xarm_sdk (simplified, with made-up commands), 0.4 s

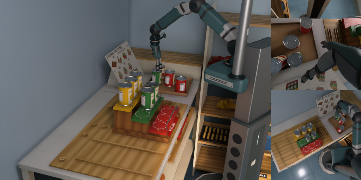R 648 71 211, 55 -23 -80, -74 31 -60, 96, tips 20 -13 123, 26 141 99, 4 145 110. Base. Camera -896 1641 969, 68 -61 -41, -67 -75 1
arm.set_servo_cartesian([647.8, 70.6, 210.7, -143.4, -0.3, -112.7])
arm.set_gripper_position(850)
arm.move_thumb(20.3, -13.2, 122.9)
arm.move_index(26.1, 141.5, 99.5)
arm.move_middle(3.8, 144.8, 110.2)
base.move(0.0, 0.0, 0.0)

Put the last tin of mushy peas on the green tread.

arm.set_servo_cartesian([703.3, 5.4, 187.1, -143.0, -0.2, -112.4])
arm.move_thumb(20.3, -13.1, 123.1)
arm.move_middle(3.9, 144.9, 110.1)
